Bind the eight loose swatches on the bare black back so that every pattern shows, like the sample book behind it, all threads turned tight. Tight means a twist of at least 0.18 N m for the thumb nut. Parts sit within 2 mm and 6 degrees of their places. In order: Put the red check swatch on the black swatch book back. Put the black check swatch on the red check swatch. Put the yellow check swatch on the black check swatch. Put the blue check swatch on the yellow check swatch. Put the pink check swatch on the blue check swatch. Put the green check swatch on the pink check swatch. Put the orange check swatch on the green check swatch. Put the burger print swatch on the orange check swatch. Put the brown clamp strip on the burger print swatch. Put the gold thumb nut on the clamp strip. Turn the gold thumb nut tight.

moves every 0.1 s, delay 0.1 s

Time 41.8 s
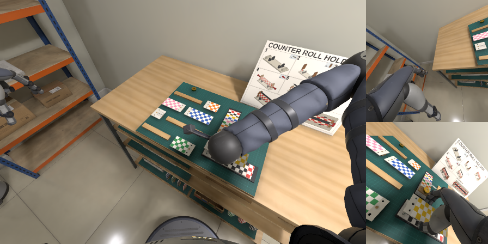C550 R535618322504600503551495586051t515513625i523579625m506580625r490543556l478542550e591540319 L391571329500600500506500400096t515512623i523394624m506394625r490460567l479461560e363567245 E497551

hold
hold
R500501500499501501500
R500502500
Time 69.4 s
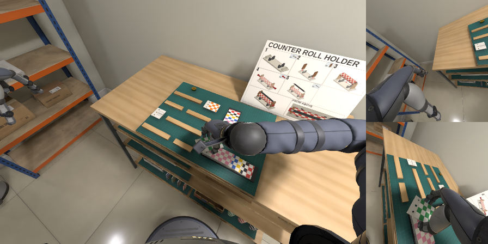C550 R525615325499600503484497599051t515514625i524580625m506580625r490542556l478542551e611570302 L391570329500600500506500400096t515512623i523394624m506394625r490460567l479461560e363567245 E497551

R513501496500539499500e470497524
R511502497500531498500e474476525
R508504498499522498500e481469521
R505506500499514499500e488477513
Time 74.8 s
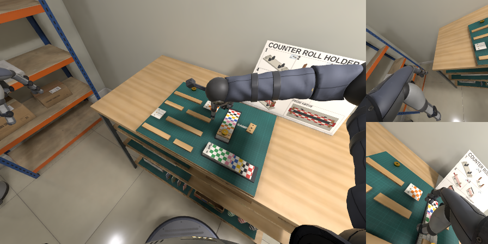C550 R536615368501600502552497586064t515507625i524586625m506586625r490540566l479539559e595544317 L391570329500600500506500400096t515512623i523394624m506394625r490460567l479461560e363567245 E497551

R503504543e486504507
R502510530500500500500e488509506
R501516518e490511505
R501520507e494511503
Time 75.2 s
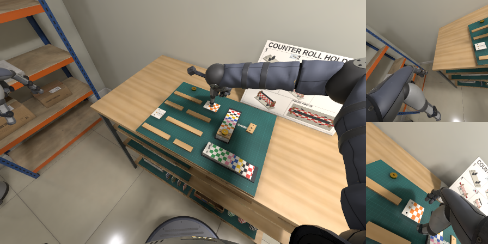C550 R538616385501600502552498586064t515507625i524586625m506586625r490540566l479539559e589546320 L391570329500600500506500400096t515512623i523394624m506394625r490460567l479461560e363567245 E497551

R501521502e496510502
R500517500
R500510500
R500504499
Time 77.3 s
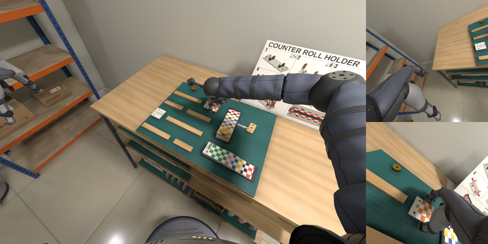C550 R538630387501600502552498586053t515513625i524581625m506582625r490540566l479539559e586553321 L391570329500600500506500400096t515512623i523394624m506394625r490460567l479461560e363566245 E497551

Rt501511499i500497500m500497499r500500497l501500497
Rt501512499i500495500m500496499
R500499500r500500497l501501497
R500495500t500511499i499493500m500494500r500500497l501500497
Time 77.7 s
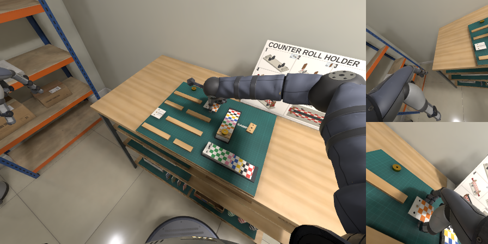C550 R538630387501600502552498586052t515514624i524581625m506581625r491540564l479539557e586553321 L391570329500600500506500400096t515512623i523394624m506394625r490460567l479461560e363566245 E497551

R500488500l500500498
R500479499m500494499r500500497l500500498
R500472497e506483497
R499471489t501512499r499500497l500501498e507482497
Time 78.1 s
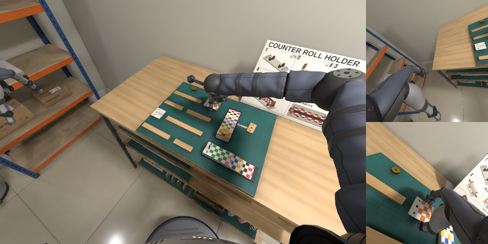C550 R538625387501600502552498586052t515514624i524580626m506581626r491540561l479539554e587551321 L391570329500600500506500400096t515512623i523394624m506394625r490460567l479461560e363566245 E497551

R498477479e510484495
R497486465
R496494454r500501498l500501499
R496498448500499500500
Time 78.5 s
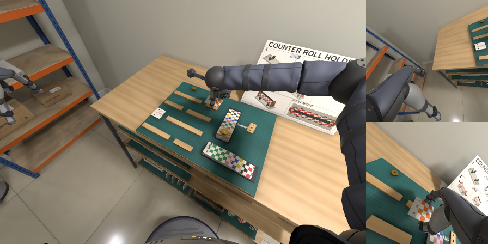C550 R537615379501600502552497586052t515514625i524580626m506580625r490540558l479540552e592545319 L391570329500600500506500400096t515512623i523394624m506394625r490460567l479461560e363566245 E497551

R495499447e511497494
R495499446500500500500r500502499l500501499e507496496
R495499446
R494500446
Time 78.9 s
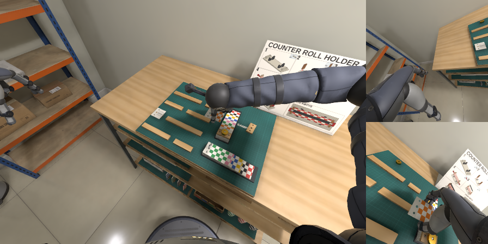C550 R535615356501600503551497586052t515514625i524580626m506580625r490541557l478541551e597544316 L391570329500600500506500400096t515512623i523394624m506394625r490460567l479461560e363567245 E497551

R494500446e497504502
R495501449e492504504
R496501454500500499500e489506506
R496503466e489506507
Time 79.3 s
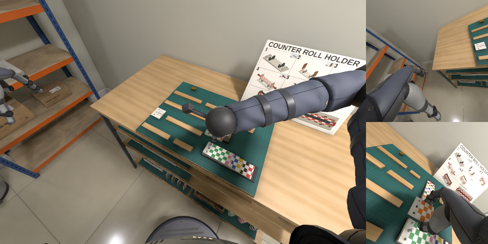C550 R533614334501600504551496586052t515514625i524580626m506580625r490542556l478542551e596545316 L391570329500600500506500400096t515512623i523394624m506394625r490460567l479461560e363566245 E497551

R497506479
R499508491
R500509497
R500506500
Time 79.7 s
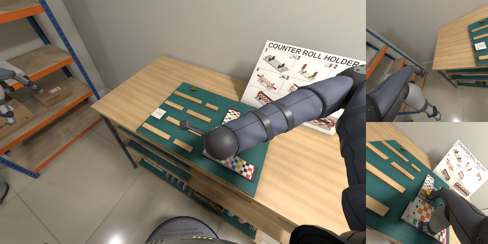C550 R532617324502600504551496586052t515514625i524580626m506580625r490542556l478542551e592548319 L391570329500600500506500400096t515512623i523394624m506394625r490460567l479461560e363567245 E497551

R500504500
hold
hold
hold
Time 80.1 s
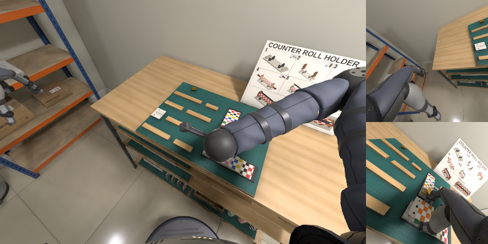C550 R532618324502600504551496586052t515514625i524580626m506580625r490542556l478542551e592550319 L391570329500600500506500400096t515512623i523394624m506394625r490460567l479461560e363567245 E497551

R501501500500500501500
R501502500501501502500
R501503499501501503500
R500504499
R500504500500500501500
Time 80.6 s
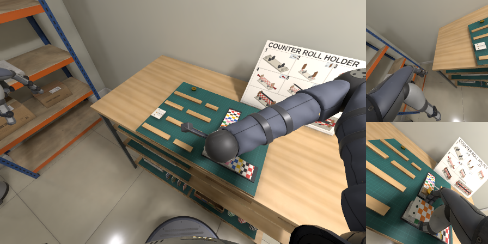C550 R532619324499600504552497585052t515514625i524580626m506580625r490542556l478542551e593550318 L391570329500600500506500400096t515512623i523394624m506394625r490460567l479461560e363567245 E497551

R500504500500500501500
hold
hold
R500500500
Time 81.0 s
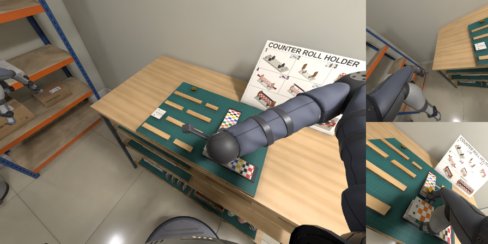C550 R532621323498600504552497585052t515514625i524580626m506580625r490542556l478542551e594552318 L391570329500600500506500400096t515512623i523394624m506394625r490460567l479461560e363567245 E497551

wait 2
R500502500
R500505500
R500510500
R500512500
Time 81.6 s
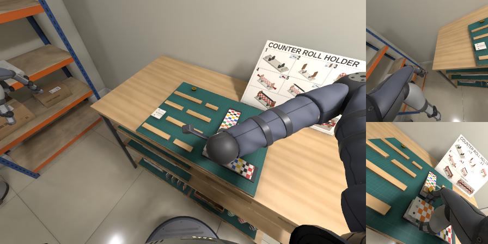C550 R532622324498600504552497585052t515514625i524580626m506580625r490542556l478542551e594552318 L391570329500600500506500400096t515512623i523394624m506394625r490460567l479461560e363567245 E497551

R500511499
R500507499t500509499i500495499m500496499
R500503500t500503500i500498500m500499500
Rt500499500i500501500m500501500
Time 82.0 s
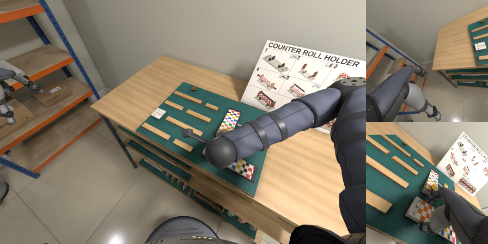C550 R532626323498600504552497585052t515514625i524580626m506580625r490542556l478542551e593555318 L391570329500600500506500400096t515512623i523394624m506394625r490460567l479461560e363567245 E497551

Rt500498500i500502500m500502500
Rt500497500i500504500m500503500
Rt500497500i500504500m500504500
Rt500497500m500502500
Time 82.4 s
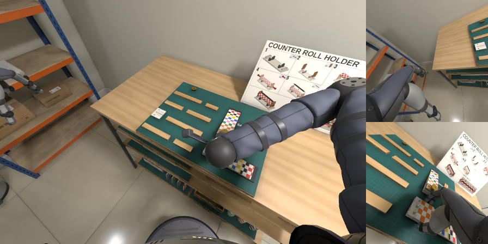C550 R532626323498600504552497585056t515511625i524582626m506583625r490542556l478542551e593555318 L391570329500600500506500400096t515512623i523394624m506394625r490460567l479461560e363567245 E497551

Ri500501500r500498503l500499501
Rr500498506l501498505
R500495500l500498504e498493501
R500489500t500499500i500501500m500501500l501499506
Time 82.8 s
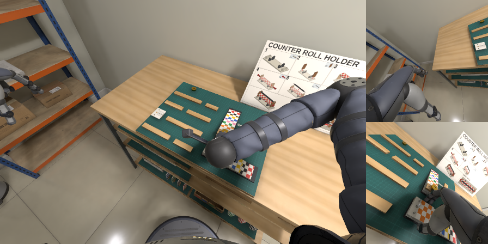C550 R532626323498600504552497585061t515508625i524585626m506585625r490541559l478541552e593555318 L391570329500600500506500400096t515512623i523394624m506394625r490460567l479461560e363567245 E497551

R498481502r500500502
R494476505m500502500r500500502l501499504
R485479513m500501500r500500502l500500502
R476486521r500500502l500500501
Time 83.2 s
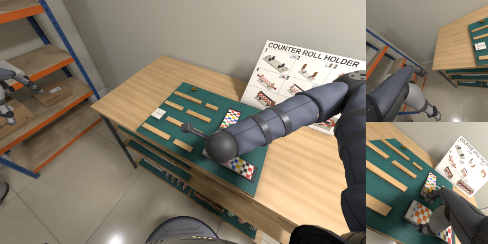C550 R530619325498600504552497585063t515508625i524586626m506586625r490540563l479539558e593551318 L391570329500600500506500400096t515512623i523394624m506394625r490460567l479461560e363567245 E497551

R467493529499500499500r500500502e470494512
R462497534e464496513
R460498535e465498512
R460498535e464500510
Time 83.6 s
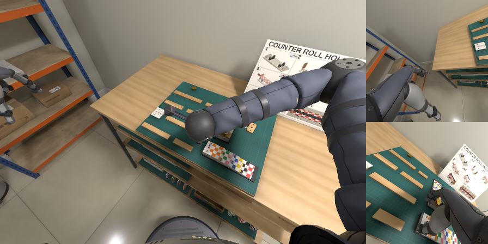C550 R518615336499600503552498585063t515508625i524586626m506586625r490540565l479539559e582547323 L391569329500600500506500400096t515512623i523394624m506394625r490460567l479461560e363566245 E497551

R461500534500499499500e463501508 Le501504502
R461501534e463503506
R460500536e461503505
R460499536e461503502
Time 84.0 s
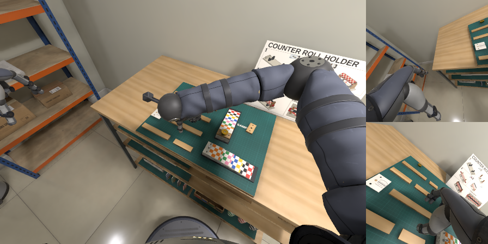C550 R501615351500600503551498586063t515508625i524586626m506586625r490540566l479539559e566548327 L391570329500600500506500400096t515512623i523394624m506394625r490460567l479461560e363567246 E497551

R461499535500500500500e458504501
R461500533
R463500533501500500500e459516495
R467504529e462527493
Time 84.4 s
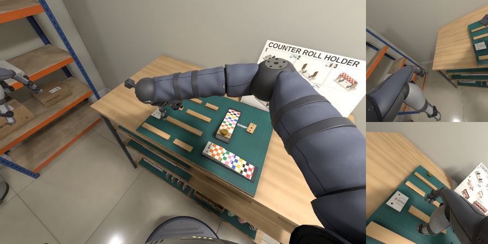C550 R484614365501600502552498586063t515508625i524586626m506586625r490540566l479539559e548550327 L391570329500600500506500400096t515512623i523394624m506394625r490460567l479461560e363567246 E497551

R477511521e472530492
R487517512e483527493
R496520506501500500500
R499521501
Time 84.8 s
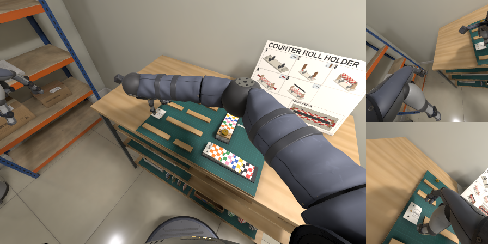C550 R473618375501600502552498586063t515508625i524586626m506586625r490540566l479539559e535561323 L391571329500600500506500400096t515512623i523394624m506394625r490460567l479461560e364567245 E497551

R501516500e500515497
R500510500e501515497
R500506500e501508498
hold
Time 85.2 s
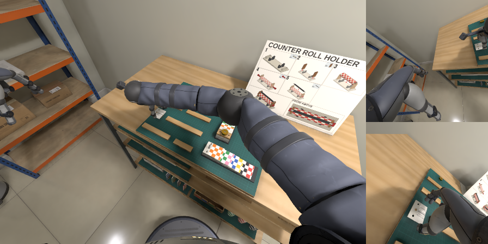C550 R473625375501600502552497586063t515508625i524586626m506586625r490540566l479539559e534567322 L391570329500600500506500400096t515512623i523394624m506394625r490460567l479461560e363567246 E497551

hold
hold
R501501500
R501504500
R500508500
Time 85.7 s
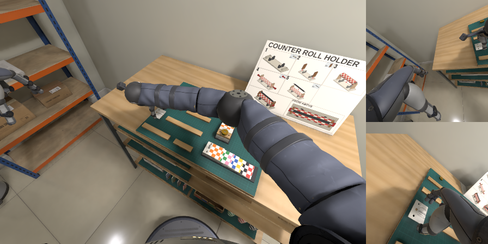C550 R473626375501600502552497586063t515508625i524586626m506586625r490540566l479539559e534567322 L391570329500600500506500400096t515512623i523394624m506394625r490460567l479461560e363567246 E497551

R500509500
R500508499
R500506499
hold
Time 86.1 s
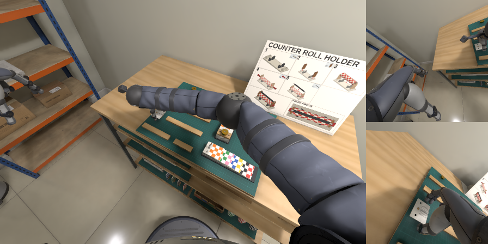C550 R473629375501600502552497586063t515508625i524586626m506586625r490540566l479539559e533569321 L391570329500600500506500400096t515512623i523394624m506394625r490460567l479461560e363567246 E497551

hold
Rt500503500i500497500m500496500
Rt500510500i500490500m500495500
Ri500495500m500495500
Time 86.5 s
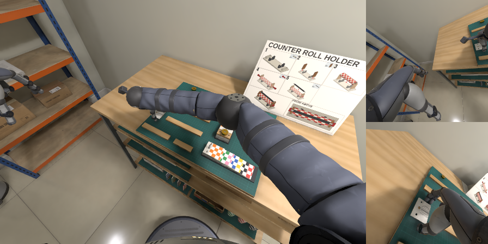C550 R473630375501600502552497586062t515508625i524585626m506586625r490540566l479539559e533570321 L391570329500600500506500400096t515512623i523394624m506394625r490460567l479461560e363567246 E497551

Rt500504500i500495500m500495500
Rt501498500i500500499m501500500
Rt501503500i500497500m500498500
Rt501509499i499496500m500497500r500500497l500500498
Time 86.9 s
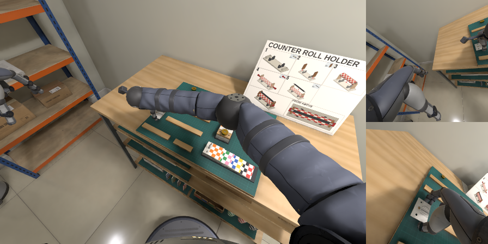C550 R473630375501600502552497586054t515512625i524580626m506581625r490540566l479539559e533570321 L391570329500600500506500400096t515512623i523394624m506394625r490460567l479461560e363567246 E497551

Rt500513499i499494500m500495499l501500497
R501499500t500511499r500500497
R501495500t500512499i500492499m500493499r500500497l501501497
R500488500r500500497
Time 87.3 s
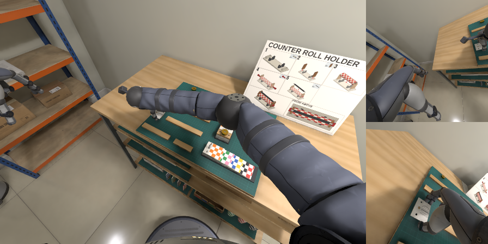C550 R473630375501600502552497586052t515514625i524580626m506581625r490540563l479539557e533570321 L391570329500600500506500400096t515512623i523394624m506394625r490460567l479461560e363567246 E497551

R500479500l500500498
R502471498r500500497l500500498
R509471493
R517477486i499494499r500501497l500501498
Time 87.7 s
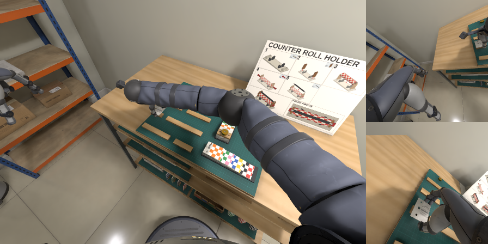C550 R473622375501600503552497586051t514513625i524579625m506580625r490540560l479540554e535566322 L391570329500600500506500400096t515512623i523394624m506394625r490460567l479461560e364567246 E497551

R527487476e535493508
R536495469
R541498465r499501499l500501499
R541499464e544496501
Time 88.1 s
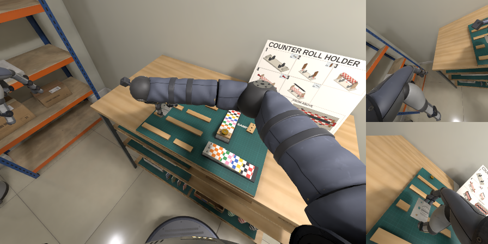C550 R484615366501600503551497586051t514513625i524579625m506580625r490541557l479541552e549563326 L391570329500600500506500400096t515512623i523394624m506394625r490460567l479461560e363567246 E497551

R541500464e540481501
R541499464500500499500r500502499l500500499e537470500
R541500463e535466498
R541500463e531463495
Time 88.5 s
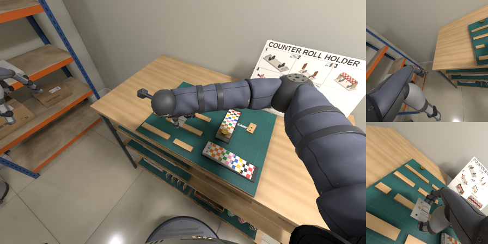C550 R501614350501600504551496586051t514513625i524579625m506580625r490542556l478542551e567557326 L391570329500600500506500400096t515512623i523394624m506394625r490460567l479461560e363567246 E497551

R542500463e532470493
R541500464e533483491
R539501466
R535502469
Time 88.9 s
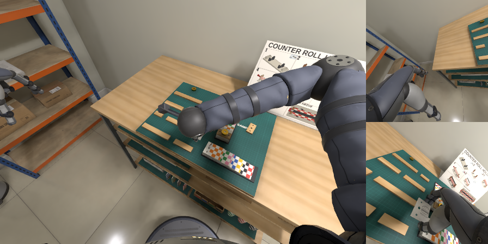C550 R518615335501600504551496586051t514513625i524579625m506580625r490543556l478542551e581546323 L391570329500600500506500400096t515512623i523394624m506394625r490460567l479461560e363567245 E497551

R526503477
R516505486
R507507493
R502508498
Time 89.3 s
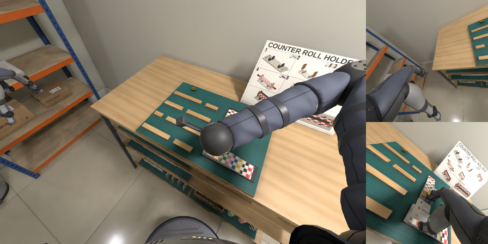C550 R529616325501600503551496586051t514513625i524579625m506580625r490543556l478542551e590547319 L391570329500600500506500400096t515512623i523394624m506394625r490460567l479461560e363567246 E497551

R500507500
R500504501
R500502500
hold
